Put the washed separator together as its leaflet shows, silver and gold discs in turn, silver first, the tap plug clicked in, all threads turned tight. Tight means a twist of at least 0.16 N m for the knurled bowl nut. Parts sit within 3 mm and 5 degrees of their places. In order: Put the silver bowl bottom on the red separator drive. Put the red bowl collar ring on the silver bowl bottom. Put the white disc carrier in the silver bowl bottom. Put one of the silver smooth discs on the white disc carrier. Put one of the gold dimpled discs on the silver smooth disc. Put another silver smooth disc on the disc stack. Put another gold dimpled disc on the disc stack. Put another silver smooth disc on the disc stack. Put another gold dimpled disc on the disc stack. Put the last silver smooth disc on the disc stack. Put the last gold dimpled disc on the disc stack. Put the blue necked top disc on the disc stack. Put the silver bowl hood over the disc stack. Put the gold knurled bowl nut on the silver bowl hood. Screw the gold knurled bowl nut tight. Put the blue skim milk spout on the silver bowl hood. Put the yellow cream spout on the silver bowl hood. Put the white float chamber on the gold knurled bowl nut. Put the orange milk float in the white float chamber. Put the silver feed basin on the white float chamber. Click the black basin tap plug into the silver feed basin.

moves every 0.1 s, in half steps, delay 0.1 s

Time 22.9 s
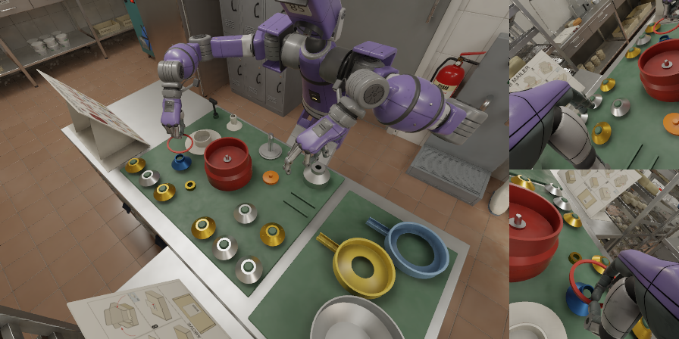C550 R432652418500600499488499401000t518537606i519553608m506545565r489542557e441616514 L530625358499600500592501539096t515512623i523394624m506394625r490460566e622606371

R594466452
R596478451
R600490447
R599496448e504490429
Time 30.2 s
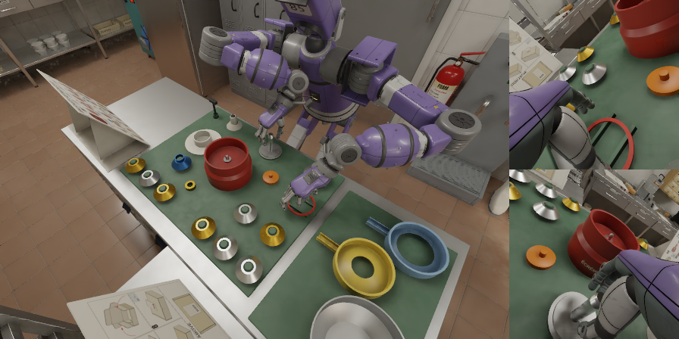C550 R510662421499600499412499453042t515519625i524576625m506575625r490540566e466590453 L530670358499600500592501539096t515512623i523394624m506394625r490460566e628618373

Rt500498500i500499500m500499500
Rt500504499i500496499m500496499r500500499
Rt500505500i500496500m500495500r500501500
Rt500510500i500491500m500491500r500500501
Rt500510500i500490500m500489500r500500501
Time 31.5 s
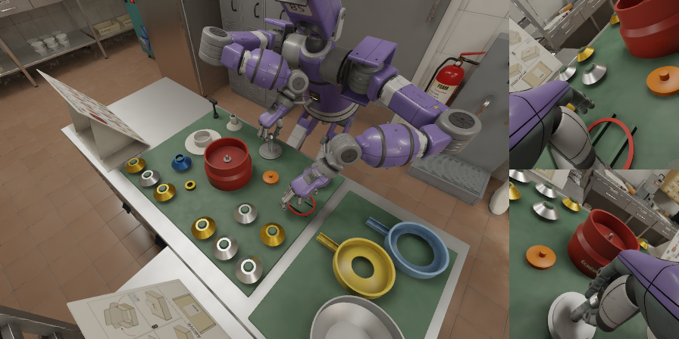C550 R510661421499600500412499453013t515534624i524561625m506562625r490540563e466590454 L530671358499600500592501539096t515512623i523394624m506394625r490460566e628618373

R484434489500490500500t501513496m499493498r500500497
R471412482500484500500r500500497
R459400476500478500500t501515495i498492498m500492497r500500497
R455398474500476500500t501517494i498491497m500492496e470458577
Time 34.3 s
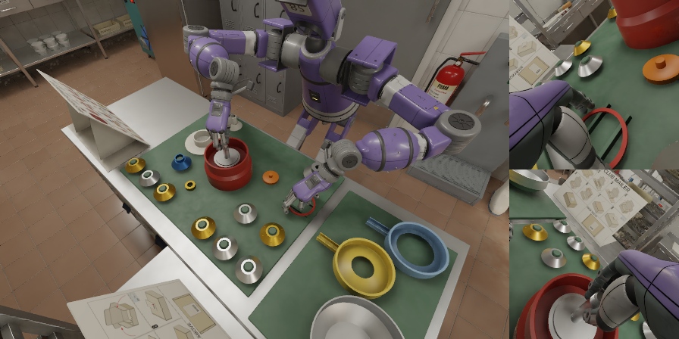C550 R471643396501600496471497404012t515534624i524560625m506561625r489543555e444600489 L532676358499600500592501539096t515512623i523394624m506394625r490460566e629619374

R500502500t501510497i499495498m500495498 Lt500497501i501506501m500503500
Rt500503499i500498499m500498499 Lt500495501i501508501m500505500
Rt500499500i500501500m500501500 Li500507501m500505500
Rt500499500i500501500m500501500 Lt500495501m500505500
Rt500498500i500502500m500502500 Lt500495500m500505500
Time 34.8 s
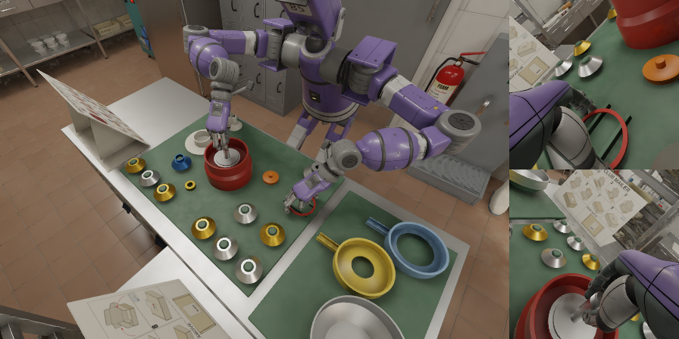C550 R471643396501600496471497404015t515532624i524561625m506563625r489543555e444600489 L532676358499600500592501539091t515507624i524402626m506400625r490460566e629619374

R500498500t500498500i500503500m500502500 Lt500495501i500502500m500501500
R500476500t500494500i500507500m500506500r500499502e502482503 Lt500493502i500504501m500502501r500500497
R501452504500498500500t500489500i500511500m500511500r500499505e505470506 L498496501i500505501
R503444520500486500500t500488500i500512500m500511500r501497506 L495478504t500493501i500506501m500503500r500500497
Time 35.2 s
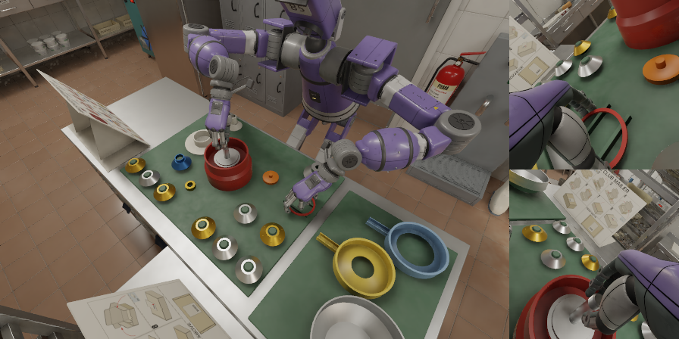C550 R471638396501600496471497404028t515526624i524568625m506569625r489542557e444596489 L532676358499600500592501539088t515505625i524402626m506402626r490460564e629619374

R503456540500472500500r501498506 L487456510r500500497
R498474561500458500500r500499505 L462442523t500493501
R499494576502450499500r500500504 L440438537r500500497
R501516582502446499500 L425438546
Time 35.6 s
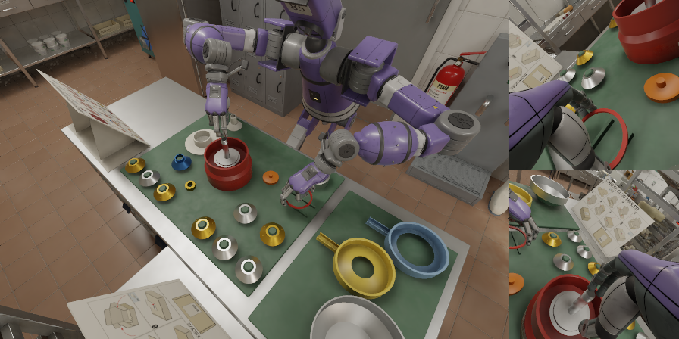C550 R471632408501600497497497400044t515518624i524577625m506576625r490540565e442598502 L525665363499600500592501539087t515505625i524403626m506402625r490460561e623617371

R501530582500444500500 L423438548e419482468
R501538582501444502500 L422436549t501492501r500499498e411474472
R501540584503444500500 L422436549
R502540583503444500500 L420436550
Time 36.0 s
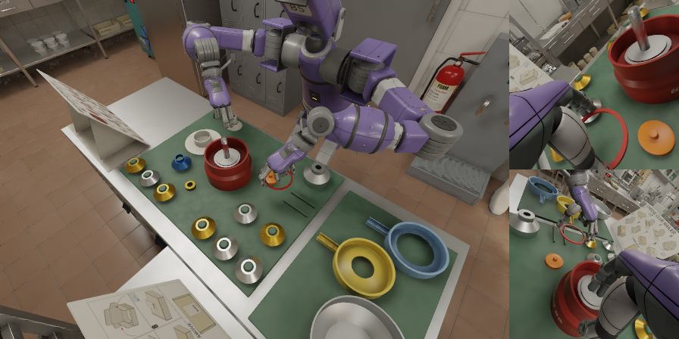C550 R471639424501600498536497407044t515517624i524577625m506576625r490540566e442606517 L509652372499600500592501539087t515505625i524403626m506402625r490459558e605613365

R501540582502444499500 L422438549r500499499
R501540582500444500500 L422436549
R501540584501444502500e513516550 L422434549e403456508
R501540582501444502500e514510542 L423438550
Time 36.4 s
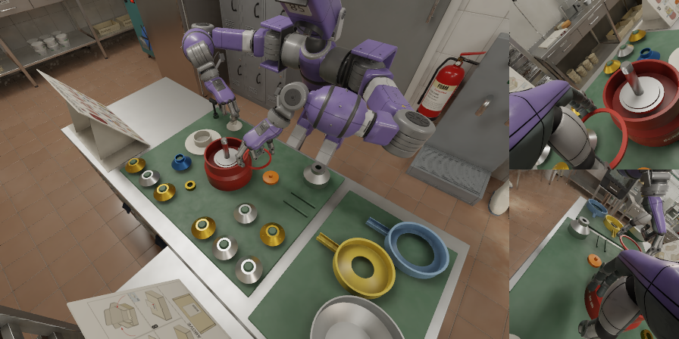C550 R471647441501600498569498428044t515517624i524577625m506576625r490540566e444611529 L493639382499600500592501539087t515505625i524403626m506402625r490458557e585606364

R501538582503442500500 L421444552498500501500
R503538580503444500500 L418472551
R502540576501448502500 L417502550
R500542557500462500500 L436532538
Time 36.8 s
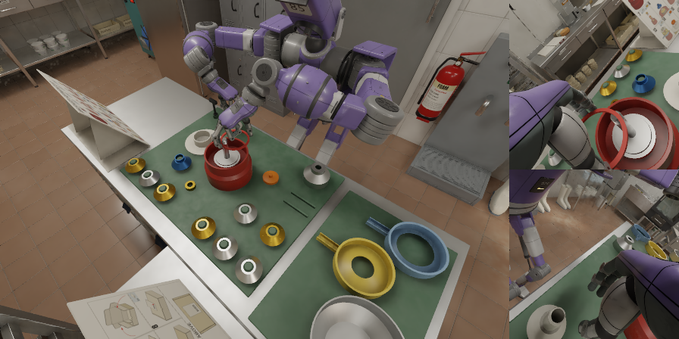C550 R472655458501600499592499460044t515517624i524577625m506576625r490540566e447614537 L476632393499600499592501539087t515505625i524403626m506402625r490458557e565600369

R499542536502476499500 L461550524
R502528516503488500500 L483556510
R501512504 L497552502
L502534499
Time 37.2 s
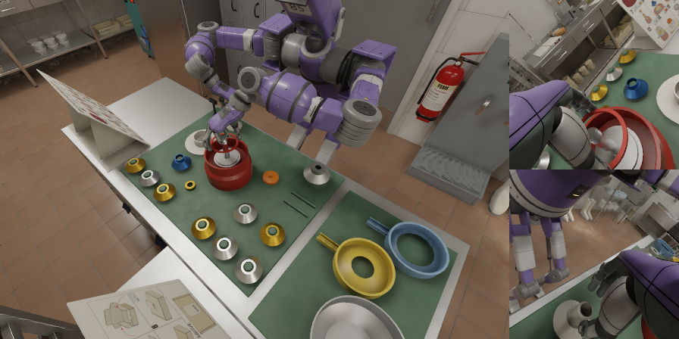C550 R472661463501600500596499471044t515517624i524577625m506576625r490540566e448615539 L470643396499600499592501539087t515505625i524403626m506402625r490458557e560606370

hold
L500502500
hold
R499502498 L500502500e498496501
R500514497 L502516499e500502500
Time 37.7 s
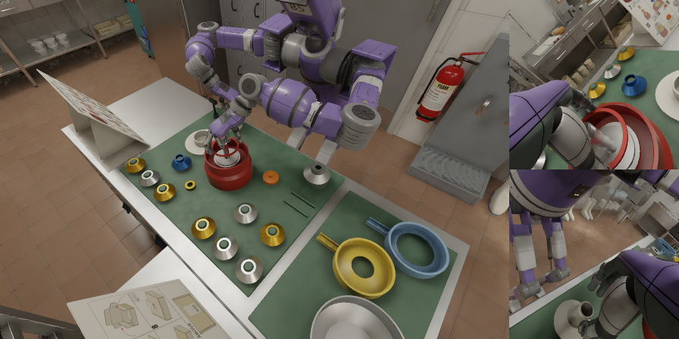C550 R472661463501600500596499470044t515517624i524577625m506576625r490540566e448615539 L470645396499600499592502539087t515505625i524403626m506402625r490458557e560607370

R500526497 L502532499502500499500e503512498
R500528500 L502544499e505518496
R500522500 L500546500e503522498
R500518500 L501538502
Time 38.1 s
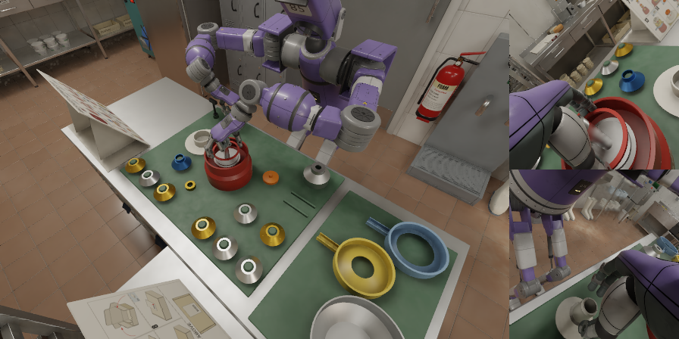C550 R472666462501600500596499470044t515517624i524577625m506576625r490540566e447616539 L471652396499600500592501539087t515505625i524403626m506402625r490458557e561610369

R500516500 L500526500
R500510500 L500514500t501493501i498506500m501502500
L500506500
hold
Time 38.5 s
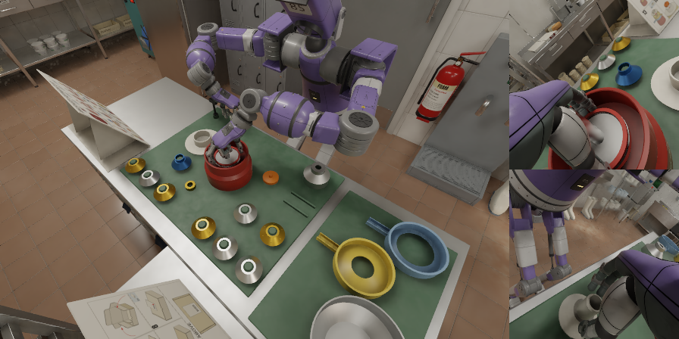C550 R472668462501600500596499470044t515517624i524577625m506576625r490540566e447616539 L471656396499600500592501539087t515505624i523403625m506402625r490458557e561612369

hold
Rt500503500i500497500m500498500 Lt500494501i500504501m500501500
Rt500508500i500492500m500492500 L500502500t500498500i500501500
Rt500508500i500491500m500491500 Lt500501500i500499500m500499500
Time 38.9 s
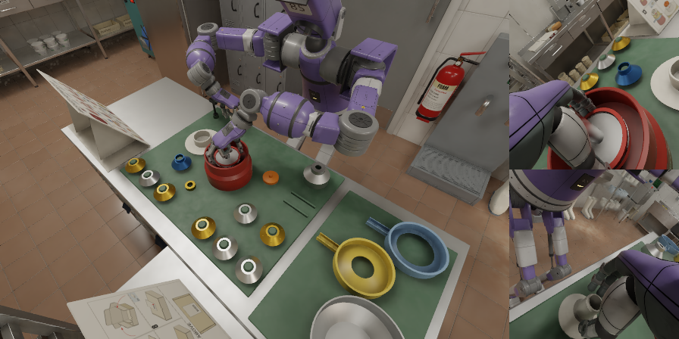C550 R472668462501600500596499470038t515520624i524573625m506573625r490540566e447616539 L471656396499600500592501539088t516505624i523403625m506402625r490458557e561612369

Rt501504500i499498500m500499500 Lt500501500i500499500m500499500
Rt500499500i500499500m500499500 Lt500502500i500498500m500498500
Rt500502500i500496500m500496500 Lt500502500i500498500m500497500
Rt500503500m500496500 Lt500505499i500494500m500494500r500500501
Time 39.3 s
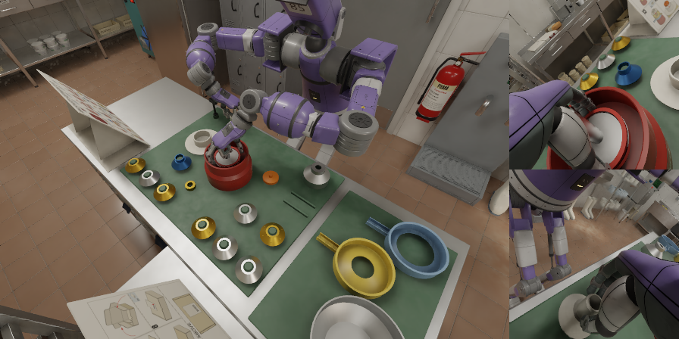C550 R472668462501600500596499470029t515524624i524568625m506568625r490540566e447616539 L471657396499600500592501539093t515508624i523400625m506400625r490458557e561612369

R500498500t500504500i500496500m500496500 L500496500t500503500i500497501r500501505
R500482497t500501500i500499500m500501500 L500474500i500498500r500502506
R500462490500504500500t500503499i499498499m500498499 L499450496r500501506
R499450468498514501500t501507498i499496499m500497499r500500497 L504444475500496500500r500501504
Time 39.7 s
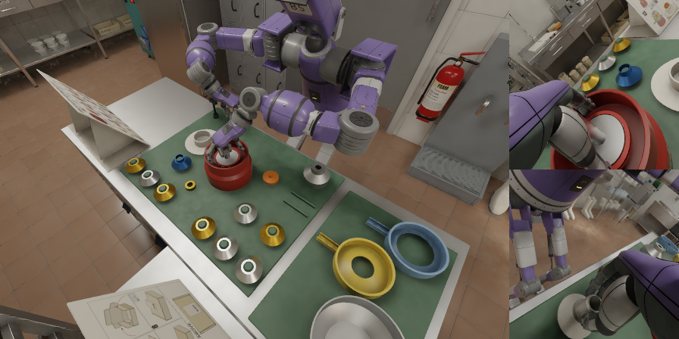C550 R472664462501600500595499469024t515527624i524565625m506566625r490540566e447616538 L471652396499600500592501539096t516511623i523396625m506396625r490460563e561610369

R498446447500522500500t501509498i499496499m500495499 L510456450500490500500
R498444431500528500500i499496499r500500497 L517476420500484500500
R500444427500530500500t500508498r500500497e482480453 L519492398500480500500r500500501
R499444426500530500500t500509498i500494499m500495498 L522508389500478500500
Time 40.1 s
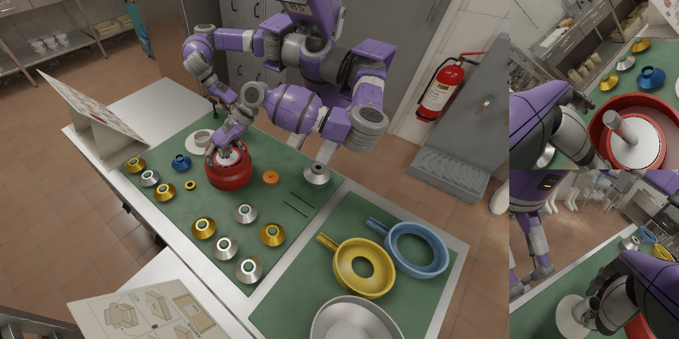C550 R471653449501600500588499452021t516528624i523564625m506565625r490540562e444613530 L474646380499600500588501548096t516511623i523396625m506395625r490460565e567608367

R499444428500530500500r500500497 L522520389500478500500e536510488
R498442427497530500500r500501497 L522526389498478501500e533508490
R498442427498530501500 L522528389498478501500
R498442427500530500500 L521526392498480501500
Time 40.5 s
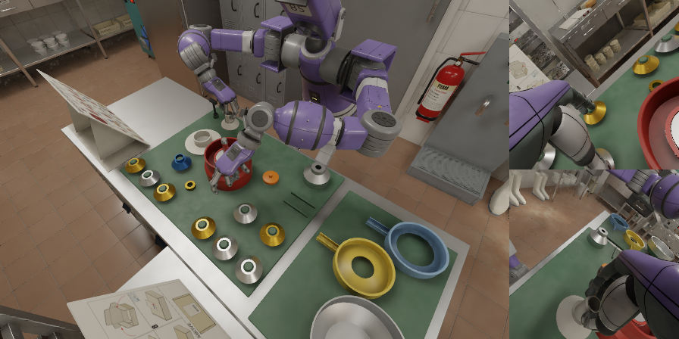C550 R471641434501600499576499435021t515528624i524563625m506565625r490541558e441608518 L478650358499600500579501561096t516511623i523396625m506395625r490460566e573610365

R499442426500532500500r500501498 L522530389499478498500
R498442427498532501500e501460444 L522526389500478500500
R498442427498530501500 L521526392500478500500e500508500
R498444427498530501500i499496499r500501499 L521526392498480501500
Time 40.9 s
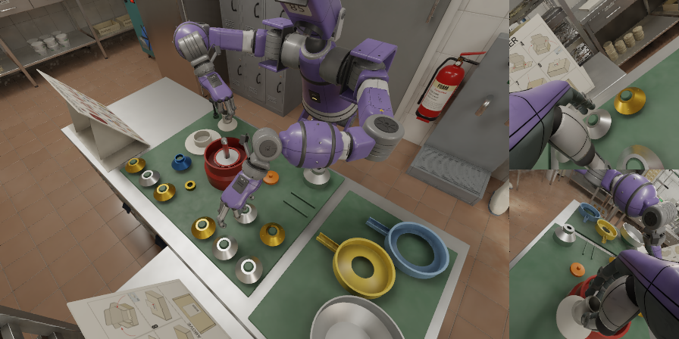C550 R471629418500600500559499420021t515528624i524563625m506565625r490542556e441601506 L483656335500600500569500573096t516511623i523396625m506395625r490460566e575613365

R498448424500532500500 L520524390497480500500
R497470420500534500500 L521528392497478500500
R499490418498534501500 L519526398498480501500
R498506434498528501500 L514534425498484501500
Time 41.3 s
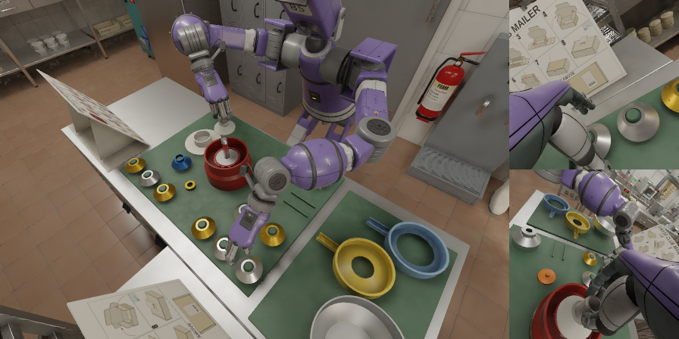C550 R471622402500600500538500408021t515528624i524563625m506565625r490543556e444594492 L488661312500600500557501582096t516511623i523396625m506395625r490460566e569616366

R498512457498518501500 L506536455498490501500
R497510480 L503526480
R501506494
hold
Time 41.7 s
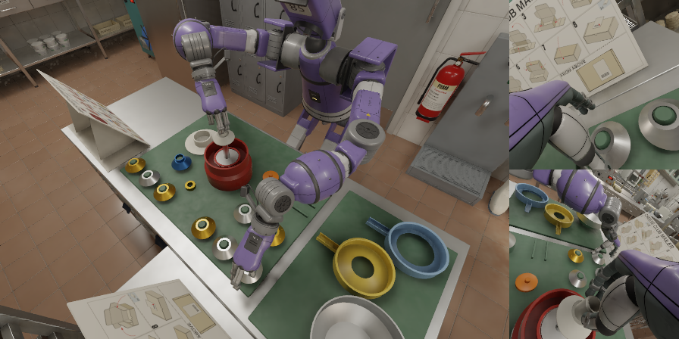C550 R470624396500600499531499405021t515528624i524564625m506565625r490543556e445594488 L489667306499600499553501584096t516511623i523396625m506395625r490460566e566618367

R501500502 L498500501
hold
R500500500497502500500 L498504501t499495501i500504500m500503500
R500502500496500501500 L500516500t499493501i500506500m500505500
R500504500492500503500 L500530500m500505500
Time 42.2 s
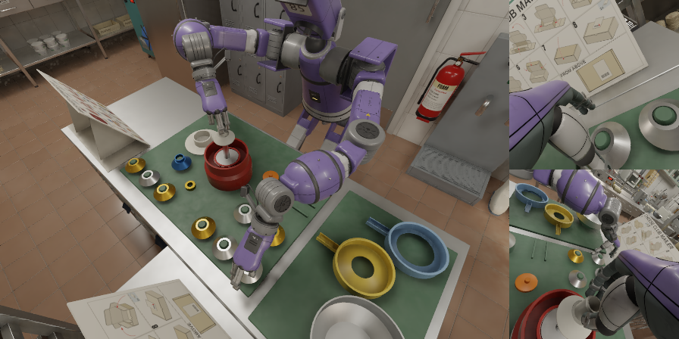C550 R471624396500600498530498405021t515528624i524563625m506565625r490543556e445594489 L489667306499600499554501584095t515509624i523399625m506397625r490460566e566619368

R500508500492500503500 L499534498t500497501i500501500m500501500
R500514500494500502500 L500530500t500497501i500502501m500502500r500500499
R500522500 L500524500t500502500i500501500m500502500r500499500
R500532500e496510508 L500520500t500503500i500502500m500501500
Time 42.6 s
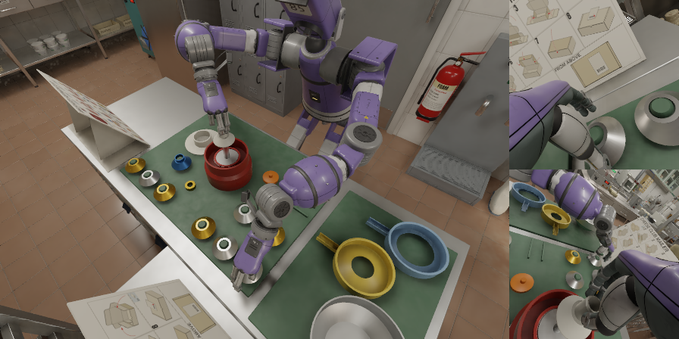C550 R471626396498600494531494405021t515528624i524563625m506565625r490543556e444596491 L489674306499600499554501584087t515503625i523403626m506401625r490460566e566622368

R500546500e496512505 Lt500499501i500503500m500502500r500500499
R500556500 L500504500t500492502i500505501m500505500r500500497
R501560502 Lt500490502i500505501m500506500
R500556500 Lt500501499i501497500m500499500r500500502
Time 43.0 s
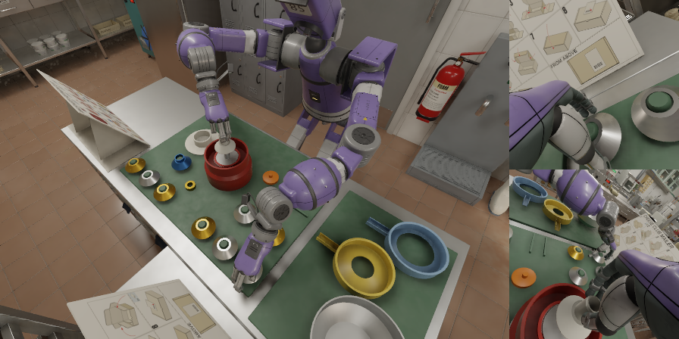C550 R471636396498600494531494405021t515528624i524563625m506565625r490543556e443600492 L489676306499600499554501584079t515500626i523407626m506405625r490459564e565623368

R500550500 Lt500505499i500497500m500499500r500500502
R500538500 Lt500501500i500499500m500501500r500500499
R500522500 Lt500495501i500504500m500504500r500500497
R500508500 Lt500493501m500504500r500500497
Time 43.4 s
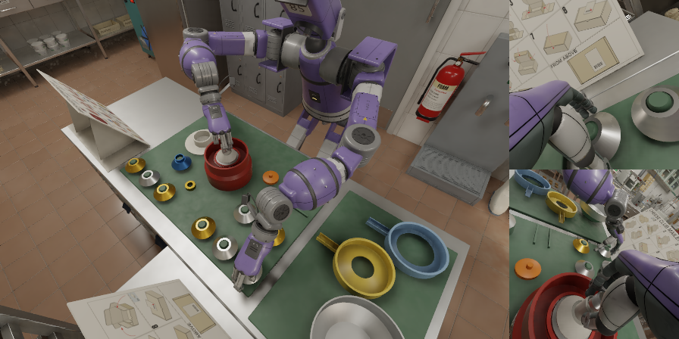C550 R471645396498600494531494405021t515528624i524563625m506565625r490543556e442604492 L489676306499600499554501584080t515501626i523406626m506406625r490459564e566623368

Lt500507498i500496499m500496500r500500503
Lt500509498i500498499m500501500
R500502500t500506499i499497499m500497499 Lt500503500i500501500m500504500r500500502
Rt500502500i500499500m500499500 Lr500500497
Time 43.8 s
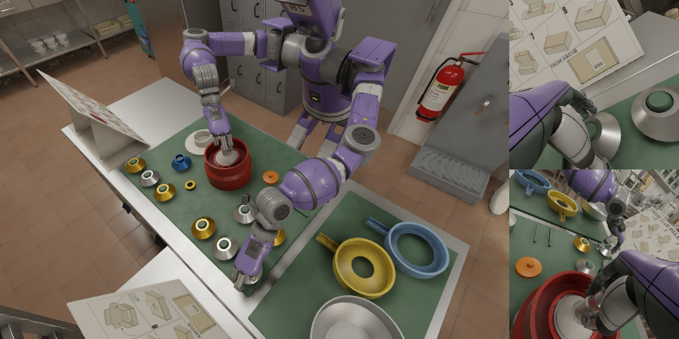C550 R471645396498600493531494405021t515528624i524563625m506565625r490543556e442604492 L489676306499600499554501584083t515504625i524406625m506407625r490460566e566623368

R500504500t500499500i500501500m500501500 Lt500497499i500504500r500500501
Rt500499500i500502500 Lt500494499i500503500
Rt500498500i500502500m500502500 Lt500494499r500500502
Rt500498500i500503500m500503500 Lt500501500i500502500m500502500
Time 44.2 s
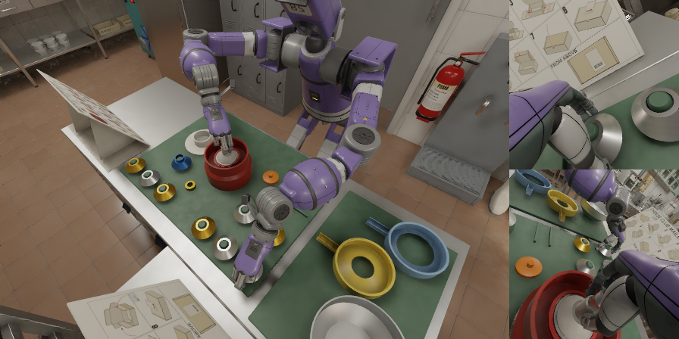C550 R471646396498600494531494405024t515526624i524565625m506566625r490543556e442604492 L489676306499600499554501584073t515499625i524410626m506411625r490460566e566623368

R499496498t500495500i500507500m500506500r500499502 Lm500505500r500500497
R495474496500502500500t500489500i500512500m500511500r500499505 Lt500501500i500503500m500507500
R485456494500508500500t500485500i500516500m500515500r500499505e505474496 Lm500505500r500500497
R454476482500526500500t500482500i500517500m500517500r500499506e504478495 Le499490498
